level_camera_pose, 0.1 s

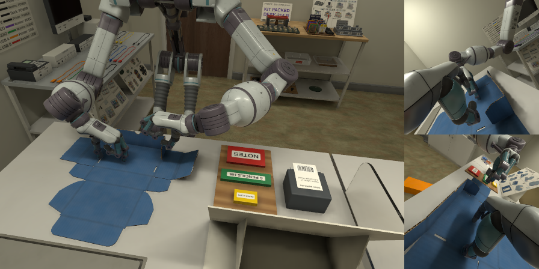R -314 658 714, 0 100 0, 98 0 -18, 48, tips 20 9 153, 22 101 154, 9 54 91. L -151 570 707, -49 87 9, 85 50 -17, 25, tips 24 -27 133, 25 -90 135, 8 -55 93. Base. Camera 681, 2 61 79, 100 -3 0
R422665429500600500598500482048t500500500i500500500m500500500 L462643427451587509585550483025t500500500i500500500m500500500 B500500500

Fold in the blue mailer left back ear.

R422670429501600500598499481050t501500500i500504501m500500499 L474643424451586509585550483026i500500501m501500500
